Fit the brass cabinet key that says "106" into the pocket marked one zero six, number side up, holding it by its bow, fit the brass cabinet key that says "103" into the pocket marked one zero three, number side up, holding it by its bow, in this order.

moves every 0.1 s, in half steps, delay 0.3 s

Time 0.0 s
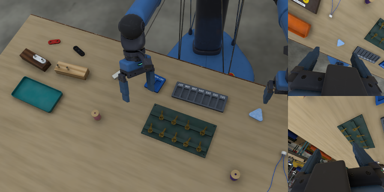C562 R469729369500582443575537554094e488703477 L581720354500600500401500512094e592687429

hold
R500504500 L500504500
R500518500e500518500 L500518500e500518500
R500536502e500536500 L500536500e500536500
R500546500e500544502 L500546500e500544502
R500546498e500542502 L500546500e500542502
R500542500e500540500 L500542500e500542500
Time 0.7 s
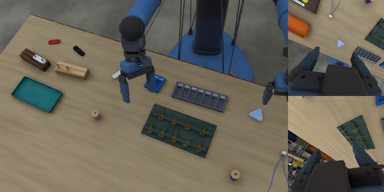C562 R469733369500582443575537554094e488707477 L581725354500600500401500512094e592691429

R500530502e500540498 L500530500e500540498
R500512502e500524498 Le500522498
hold
hold
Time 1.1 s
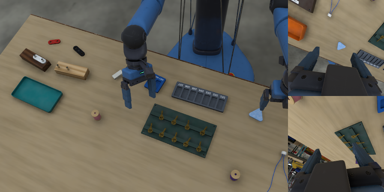C562 R469742369500582443575537554094e488716477 L581734354500600500401500512094e592700429

L500502502
hold
R500502498500496502500
R506504492502480516500
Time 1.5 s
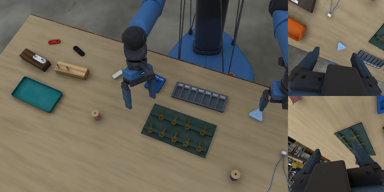C562 R469742369500582443575538554094e488717477 L581734354500600500401500512094e592701429

R515506484503462530500
R525508475506448540500
R534510471507440544500
R539510467507434546500
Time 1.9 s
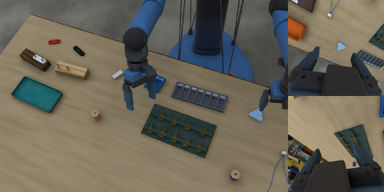C562 R471743367499583444561545565094e488717475 L581734354500600500401500512094e592701429

R542508463508432548500
R544508462510432547500
R547510464512432547500
R548512463511430545500
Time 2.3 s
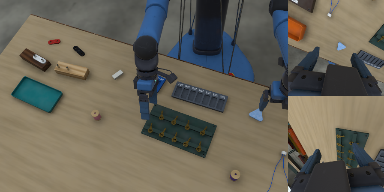C562 R479746360496585447506553585094e490715468 L581734354500600500401500512094e592701429

R549514465511430545500
R548518467511430543500
R544524468513430542500
R535530477512434540500
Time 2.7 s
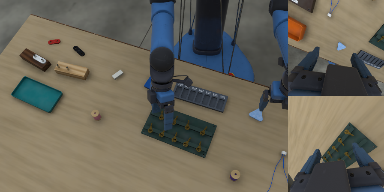C562 R489749352492587452445537575094e493711459 L581734354500600500401500512094e592701429

R527532483511440534500
R516528492509454527500
R509520496506470517500
R504510499504484507500
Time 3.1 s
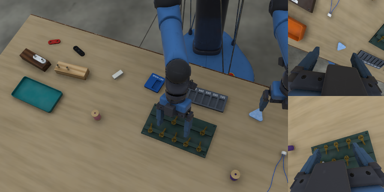C562 R497755346489589455409508540094e497707452 L581734354500600500401500512094e592701429

hold
hold
R509500494498504500460
R523502484494508501460
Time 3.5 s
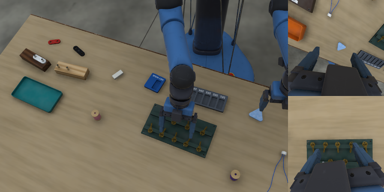C562 R499758345488589457403500526094e498706451 L581734354500600500401500512094e592701429

R535502475493510504460
R546502468493510504460
R552502462492510502461
R554504460492510502500
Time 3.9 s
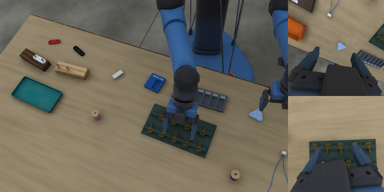C562 R503758342485588454405499530071e500705448 L581734354500600500401500512094e592701429

R547508466492510502500
R534510471492508502500
R520512481494506501500
R508512490498504500500
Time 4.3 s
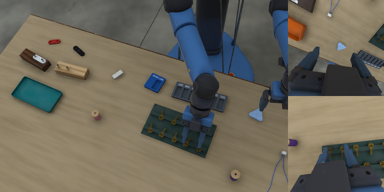C562 R514760334480585451407500538032e507697439 L581734354500600500401500512094e592701429

R501508496
hold
hold
hold
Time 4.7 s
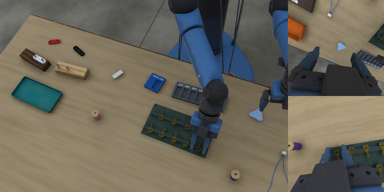C562 R517762331477583450409500541032e510692435 L581734354500600500401500512094e592701429

hold
R500510498
R499518496
R499516496498500500500
R500512498
hold
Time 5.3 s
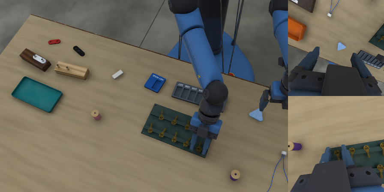C562 R517764330477583450409500541032e510691433 L581734354500600500401500512094e592701429

hold
R500500502500500500483
hold
hold
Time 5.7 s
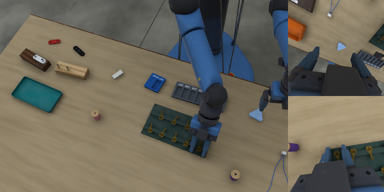C562 R517766330477583449409500541032e510690433 L581734354500600500401500512094e592701429

hold
hold
hold
hold
R500500502
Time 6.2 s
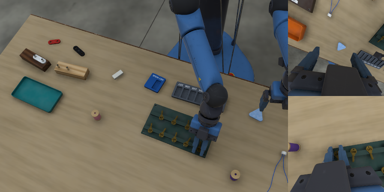C562 R517766330477583449409500541017e511690433 L581734354500600500401500512094e592701429

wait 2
R499488504
R499476511498502500500
R496468526495504503500
R491464546493504504500
R486466567491504504500
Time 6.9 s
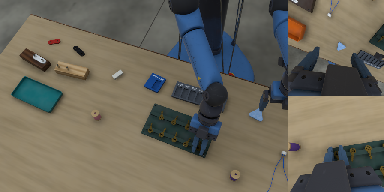C562 R516764331477583449409500541017e510693435 L581734354500600500401500512094e592701429

R484472584489506507500
R482480593489506507500
R481488596491506506500
R481496596491506506500
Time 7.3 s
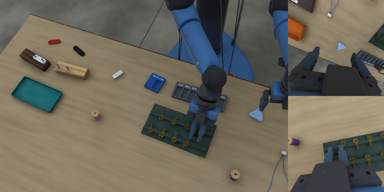C562 R514757345472578444410500545017e507707454 L581734354500600500401500512094e592701429

R481502596489506507500
R482508591489506507500
R483514587489506505500
R485520572491504504500
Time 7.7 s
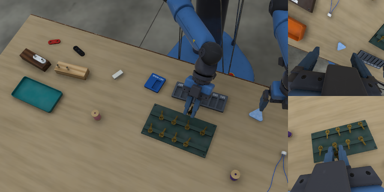C562 R510756366467573440412499548017e501717476 L581734354500600500401500512094e592701429

R488522552493504504500
R493522531495502503500
R498520515497502503500
R501512506
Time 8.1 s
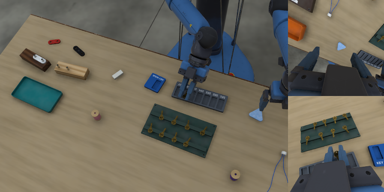C562 R506759382462567436414500551017e495719492 L581734354500600500401500512094e592701429

hold
hold
hold
R499508502
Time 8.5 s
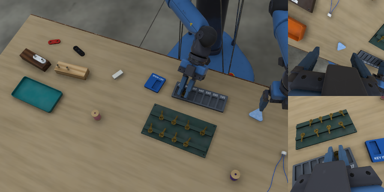C562 R506762384461566436414500552017e495719494 L581734354500600500401500512094e592701429

R499516504
R501516506
R501512506500500500503
hold
hold
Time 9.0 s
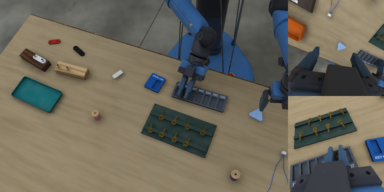C562 R506765385461566436415500552017e495719494 L581734354500600500401500512094e592701429

hold
R500500500
hold
hold
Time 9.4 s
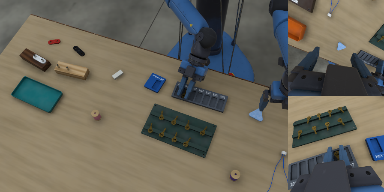C562 R506765385461566436415500552020e494719494 L581734354500600500401500512094e592701429

R501488498502498500512
R504478493504498499500
R509472477505498497500
R515470461509496496500
R523474443511494495500
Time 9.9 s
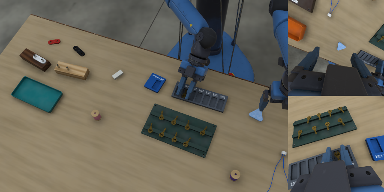C562 R507763384462567436414499551032e495719494 L581734354500600500401500512094e592701429

R531482426511494495500
R533490419511494493500
R533496419511494493500
R531502420511494493500
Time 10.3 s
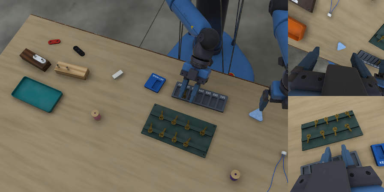C562 R511758375466572440412499548032e500718481 L581734354500600500401500512094e592701429

R528508423511494493500
R523512436511494493500
R518514450509494494500
R510514467507496496500
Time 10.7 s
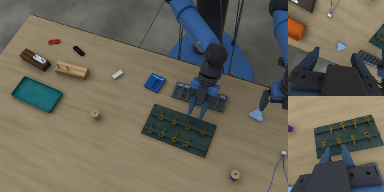C562 R518758356472578445410499544032e506711461 L581734354500600500401500512094e592701429

R506512482
R502508493501498498500
hold
hold
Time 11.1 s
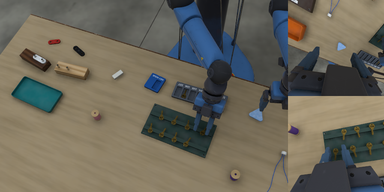C562 R521762346476583449409499541032e509705451 L581734354500600500401500512094e592701429

hold
R498508499
R497518495
R497516495
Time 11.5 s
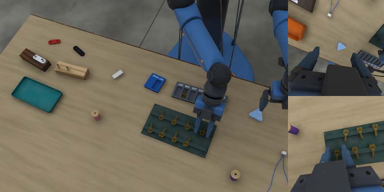C562 R521763346478583449409500541032e509705451 L581734354500600500401500512094e592701429

R500510498
R500506500
hold
hold
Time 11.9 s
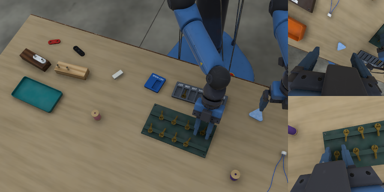C562 R521766345477583449409500541032e509704450 L581734354500600500401500512094e592701429

R500498500500500500483
hold
R500500502
hold
R500500502
hold
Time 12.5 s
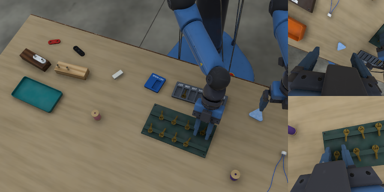C562 R521766345477583449409500541027e509704450 L581734354500600500401500512094e592701429

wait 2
R501488504498498500500
R502474508496496501500
R503462522492492502500
R508458539488488503500
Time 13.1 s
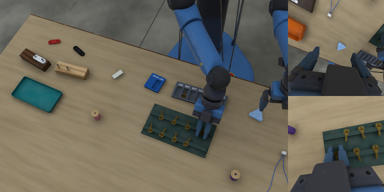C562 R521765345478583448408500540017e509705451 L581734354500600500401500512094e592701429

R512464563486484503500
R515474583484484504500
R515490591483484506500
R516506587483484506500
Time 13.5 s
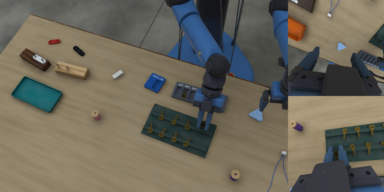C562 R523756356482577439405502530017e506712464 L581734354500600500401500512094e592701429

R513520569485486506500
R508528549486488503500
R505528530490492502500
R503522514494494501500
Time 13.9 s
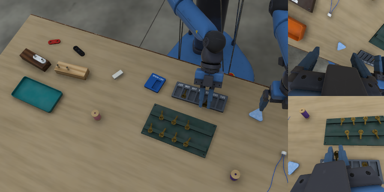C562 R526758372486570430402501521017e499718485 L581734354500600500401500512094e592701429

R501512504
hold
hold
R502508501
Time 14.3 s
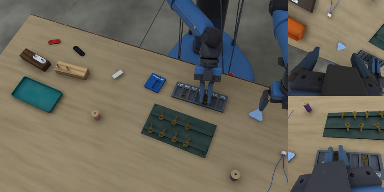C562 R526762376488566426401500516017e496719491 L581734354500600500401500512094e592701429

R503516505
R503514505
R501510504500500502503
R500506502
